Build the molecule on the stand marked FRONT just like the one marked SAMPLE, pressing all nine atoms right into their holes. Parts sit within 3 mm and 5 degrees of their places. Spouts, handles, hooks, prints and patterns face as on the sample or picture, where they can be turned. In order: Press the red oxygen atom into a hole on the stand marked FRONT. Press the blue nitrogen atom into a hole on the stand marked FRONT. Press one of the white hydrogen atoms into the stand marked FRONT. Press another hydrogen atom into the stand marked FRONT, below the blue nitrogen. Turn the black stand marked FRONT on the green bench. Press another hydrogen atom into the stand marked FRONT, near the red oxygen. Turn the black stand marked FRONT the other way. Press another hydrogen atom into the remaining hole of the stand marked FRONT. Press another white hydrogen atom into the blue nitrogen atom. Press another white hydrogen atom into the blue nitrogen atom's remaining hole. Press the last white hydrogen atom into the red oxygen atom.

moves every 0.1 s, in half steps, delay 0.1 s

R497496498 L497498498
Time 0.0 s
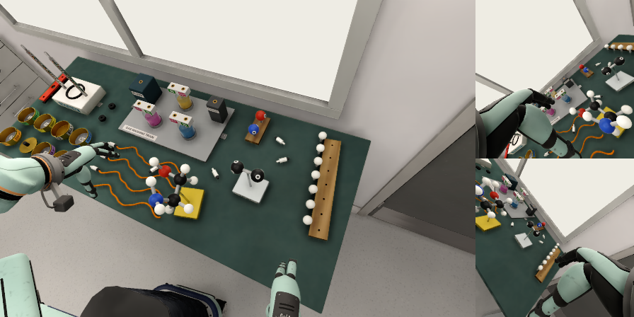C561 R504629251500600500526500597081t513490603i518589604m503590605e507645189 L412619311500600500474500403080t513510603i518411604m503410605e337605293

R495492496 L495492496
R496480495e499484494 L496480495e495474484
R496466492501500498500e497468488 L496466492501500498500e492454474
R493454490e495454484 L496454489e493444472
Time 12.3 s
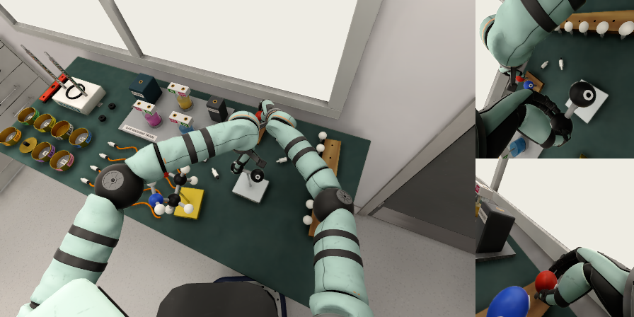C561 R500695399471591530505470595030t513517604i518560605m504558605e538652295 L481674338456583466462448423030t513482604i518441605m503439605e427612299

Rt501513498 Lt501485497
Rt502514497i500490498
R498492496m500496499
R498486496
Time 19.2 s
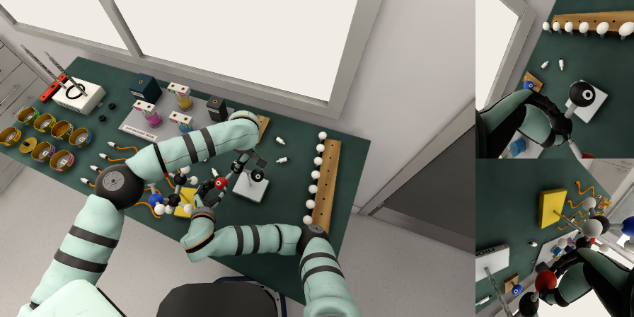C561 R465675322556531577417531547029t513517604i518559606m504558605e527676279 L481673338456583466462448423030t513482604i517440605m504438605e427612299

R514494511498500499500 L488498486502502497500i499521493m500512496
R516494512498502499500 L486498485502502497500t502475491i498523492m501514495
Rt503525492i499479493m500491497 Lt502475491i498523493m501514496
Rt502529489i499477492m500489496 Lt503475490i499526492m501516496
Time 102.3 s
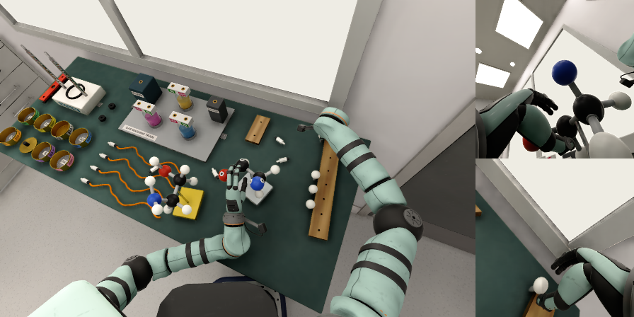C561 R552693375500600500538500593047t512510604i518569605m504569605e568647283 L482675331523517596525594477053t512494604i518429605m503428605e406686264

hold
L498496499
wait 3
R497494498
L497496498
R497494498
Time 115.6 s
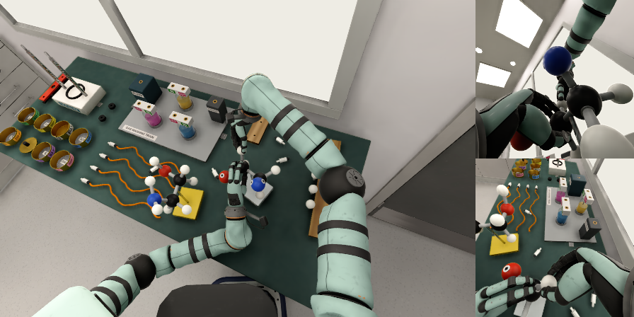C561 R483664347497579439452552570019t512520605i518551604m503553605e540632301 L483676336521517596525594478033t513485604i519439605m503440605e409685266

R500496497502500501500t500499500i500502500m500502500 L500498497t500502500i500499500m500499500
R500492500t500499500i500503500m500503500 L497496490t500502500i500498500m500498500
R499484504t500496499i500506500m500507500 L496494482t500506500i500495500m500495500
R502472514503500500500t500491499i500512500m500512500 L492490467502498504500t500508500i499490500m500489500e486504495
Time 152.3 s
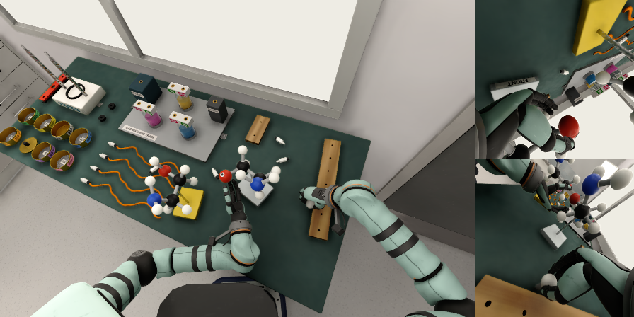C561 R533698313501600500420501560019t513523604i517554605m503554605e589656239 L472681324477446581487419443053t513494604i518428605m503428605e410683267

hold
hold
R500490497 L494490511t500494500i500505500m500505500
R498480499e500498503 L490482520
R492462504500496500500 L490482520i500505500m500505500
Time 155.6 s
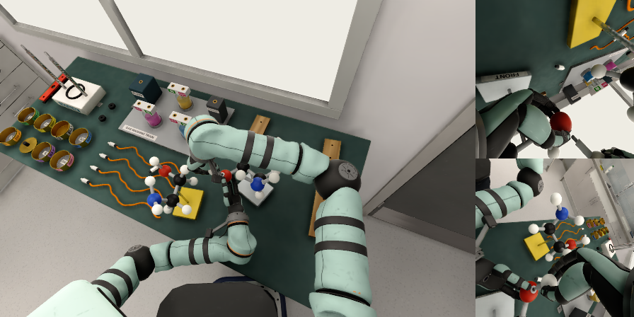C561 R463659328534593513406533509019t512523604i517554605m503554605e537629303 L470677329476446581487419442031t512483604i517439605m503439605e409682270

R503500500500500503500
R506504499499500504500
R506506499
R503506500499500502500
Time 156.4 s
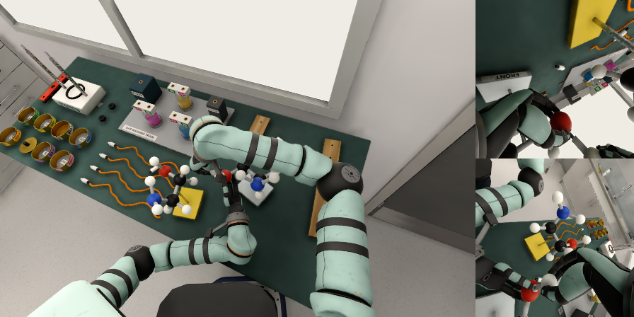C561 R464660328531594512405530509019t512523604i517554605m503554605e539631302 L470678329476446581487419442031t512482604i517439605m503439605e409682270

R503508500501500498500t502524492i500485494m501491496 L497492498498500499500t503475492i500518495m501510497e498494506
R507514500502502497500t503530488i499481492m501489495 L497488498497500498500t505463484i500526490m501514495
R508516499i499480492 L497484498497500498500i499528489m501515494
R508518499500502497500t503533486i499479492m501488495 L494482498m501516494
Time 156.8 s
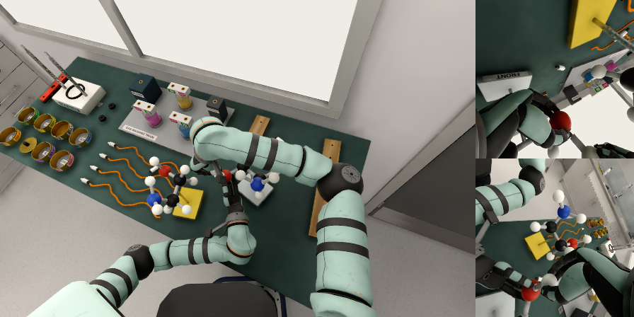C561 R464661328532594513405531509018t512523604i518553605m503553605e539631302 L470677329476448582486419444029t513480604i518438606m503438605e409681271

R509520502498504496500t504535484i500479491 L493482500498500499500i499531489
R510520503 L494478498498502496500i505530490m502518494
Rt504533485i497481492m501489496
R510518500t504532487i498482493m501490497 L496480499
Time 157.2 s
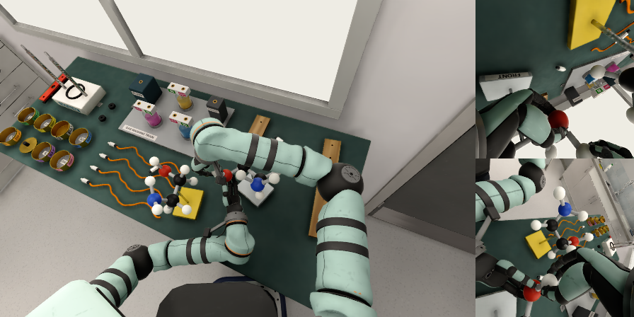C561 R465662328533594512406532511017t512522604i519552605m503553604e539632302 L470676329476451584484417447029t512475603i517433606m501434606e408681271

Rt504530488i499483494
Rt504529489m501491497
R506512502t503526490i498485494
R503504500497498500500t502525491i498486495m501492497 L497494500500498503500
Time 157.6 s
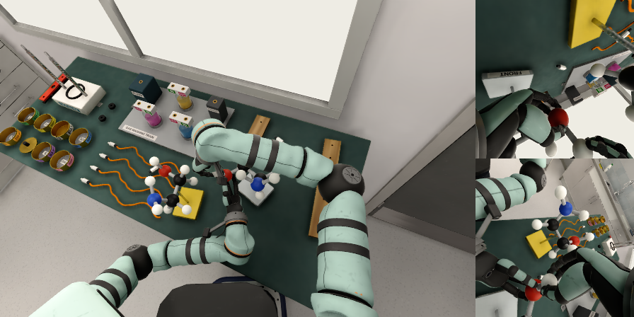C561 R465662328533594512406532511018t513522605i519553605m503553605e539632302 L470676329476451584483417447027t512473602i524435606m502432606e408681271

R498496499496496502500t502524492i498487495 L500500500499498504500
R498496499499496502500 L500500500
Rt502523492 Lt504472487i493526492m502518495
R498496496 Lt503473488i493523493m502515495
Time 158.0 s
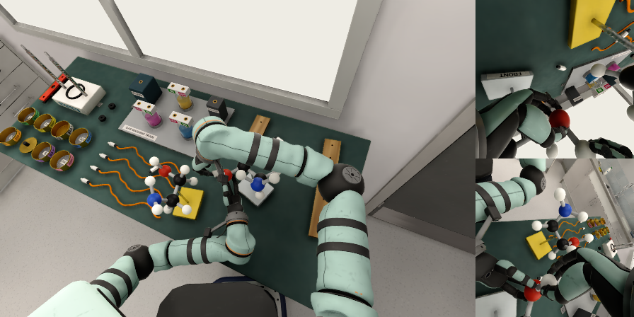C561 R465662329532594511405531508018t513522605i519553605m504553605e539632302 L470676329476451584485417447027t513476603i524438605m502435606e409681271

Lt503475490i494521494m501514496
R498498496t501518495i499490497m500494498 Lt502481493i496516496m501510497
Rt500506499i500497499m500498500 Lt501493498i499506499m500504499
Rt500499500i500501500m500501500 Lt501500500i501500500m501500500
Rt500499500i500501500m500501500 Lt501501500i501499500m500499500
R500498497t500499500i500502500m500502500 Lt501501500i501499500m500499500
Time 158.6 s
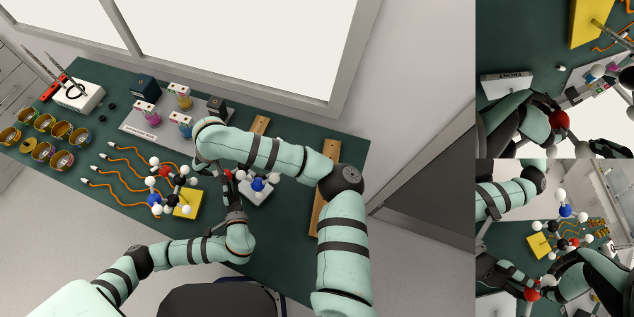C561 R465662328532594511405531508021t513520605i519554605m503554605e539632302 L470676329476451584485417447031t512478603i523435606m502434606e409681271

Rt500499500i500502500m500503500 Lt500502500i500499500m500498500
Rt500495500i500506500m500506500 Lt500507500i500496499m501495499
Rt500490499i499511500m500512500 Lt500517501i497489500m501490499
Rt500489499i499512500m500512500 Li497486499m501490499
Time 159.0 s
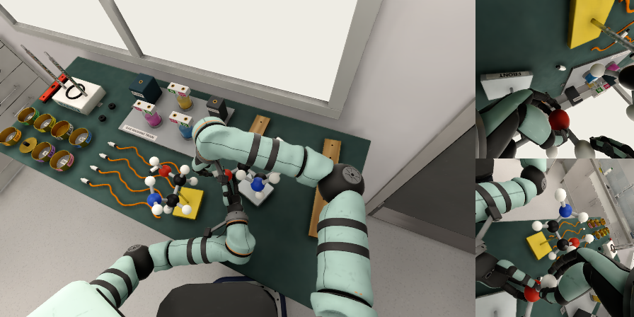C561 R465662328532594511405531508028t513518605i519558605m503558605e539632302 L470676329476451584485417447038t512482603i523433605m502430606e409681271

Rt500493500i499509500 Lt500511501i496492500m501495500
Rt500497500 Li497500500m501501500
Li498504500
Lm500503500
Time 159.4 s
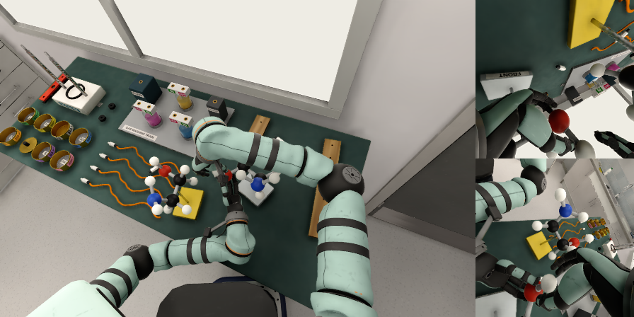C561 R465662328532594511405531508047t513509605i518568605m503569605e539632302 L470676329476451584485417447059t512495604i519423605m503424605e409681271

Li499502500
hold
R498494499 L501498496
R497492498 L500500493
hold
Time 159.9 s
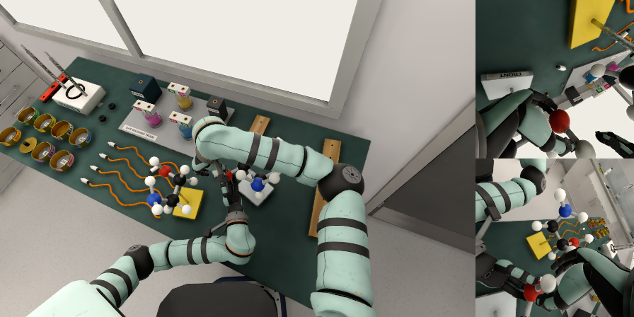C561 R465661328532594511405531508047t513509604i518569605m503569605e539631302 L470676329476451584485417447057t512496604i518426605m503426606e409681270

hold
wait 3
R501498496
hold
hold
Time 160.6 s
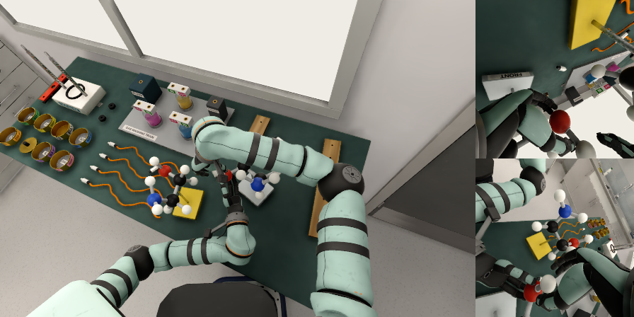C561 R465661328532594511405531508047t513509604i518569605m503569605e539631302 L470676328476451584485417447057t512496604i518426605m503426606e409681270

hold
R497492498 L500500493
R495484496 L502504487
R491470496e489488504 L506510475
R488458496 L506516465500500503500
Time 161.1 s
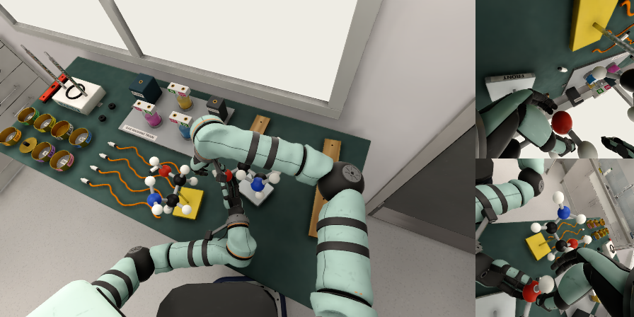C561 R464659328532594511405531508047t513509604i518569605m503569605e539630302 L471678327476451584485417447057t512496604i518426605m503426606e409682269

R491454506 L495516466500500513500
R498456516 L482512474500500523500
R505464524 L471506486501500528500
R510472527 L465502494502500531500
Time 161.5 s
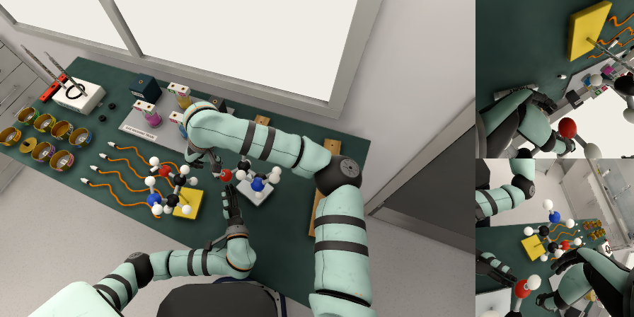C561 R463650330532594511405531508047t513509604i518569605m503569605e536625303 L469681321483448584495416447057t512496604i518426605m503426606e408684266

R510476527 L464500498502498531500
R510476527500500500500 L465498496503498530500
R509476524 L468498496503500530500
R510476523 L470498497502500527500e468488513
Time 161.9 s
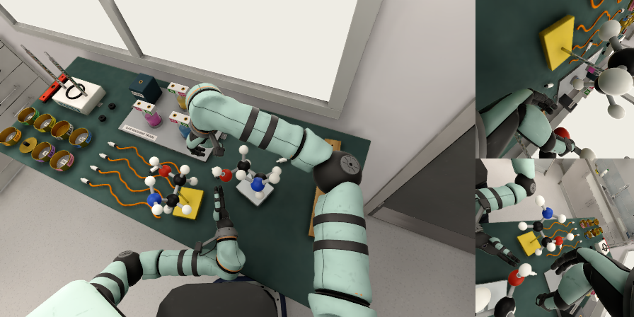C561 R466646337532594511405531508047t513509604i518569605m503569605e536621304 L462681320495444583515417446057t512496604i518426605m503426606e400684267

R507478520 L475500496502500521500e474490511
R505484514 L482498494500500513500e482494504
R502488507 L489498494501500506500
R500490503 L494500495
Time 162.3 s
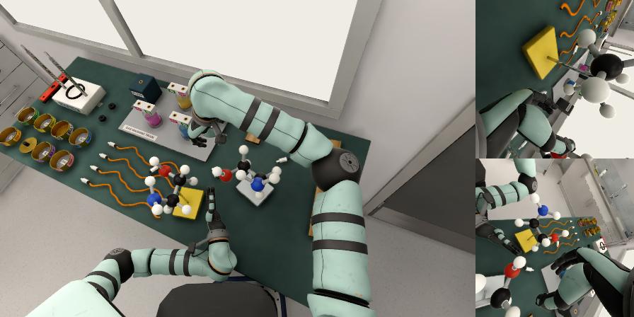C561 R467642342532594511405531508047t513509604i518569605m503569605e534618304 L457682319504444583526421445057t512496604i518426605m503426606e393682269

hold
hold
hold
hold
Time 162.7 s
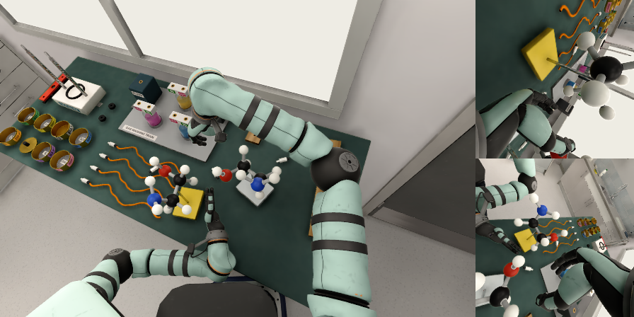C561 R467641342532594511405531508047t513509604i518569605m503569605e534618304 L457682319503444582526421445057t512496604i518426605m503426606e393682268

hold
L501496498
hold
hold
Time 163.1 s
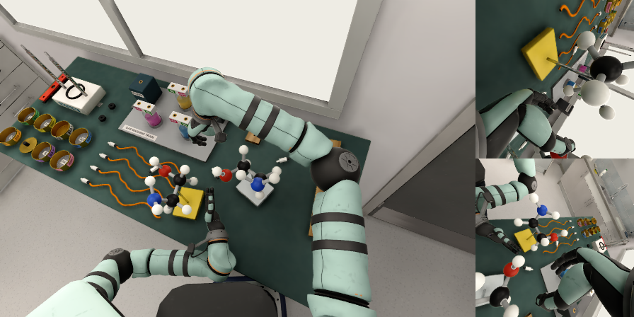C561 R467641342532594511405531508047t513509604i518569605m503569605e534618304 L457682319503444582526421445057t512496604i518426605m503426606e393682268

hold
hold
hold
hold
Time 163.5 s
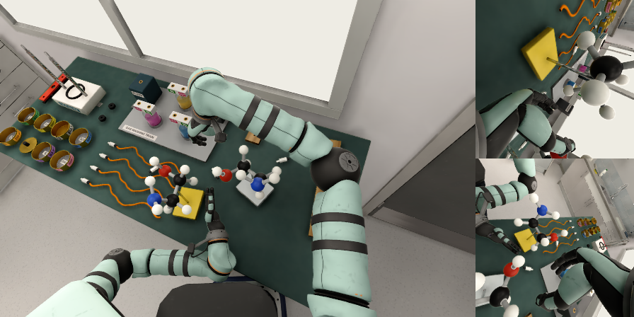C561 R467641342532594511405531508047t513509604i518569605m503569605e534618304 L457682319503444582526421445057t512496604i518426605m503426606e393682268

done
